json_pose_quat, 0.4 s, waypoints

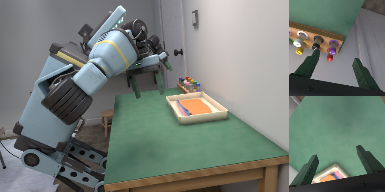R 398 -408 986, 14 -7 -99, -87 47 -16, 80. L 615 283 948, 46 3 -89, -5 100 0, 70. Base. Camera 331 -1109 1178, 7 96 -27, 99 -10 -11
{"right": {"position": [0.398, -0.408, 0.986], "rotation": [0.042, -0.510, 0.856, -0.067], "gripper": 0.080}, "left": {"position": [0.615, 0.283, 0.948], "rotation": [0.239, -0.025, 0.971, 0.008], "gripper": 0.070}, "base": [0.000, 0.000, 0.000]}

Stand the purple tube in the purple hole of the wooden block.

{"right": {"position": [0.398, -0.407, 0.986], "gripper": 0.103}, "left": {"position": [0.528, 0.301, 0.972], "rotation": [0.194, -0.024, 0.981, 0.009], "gripper": 0.101}}
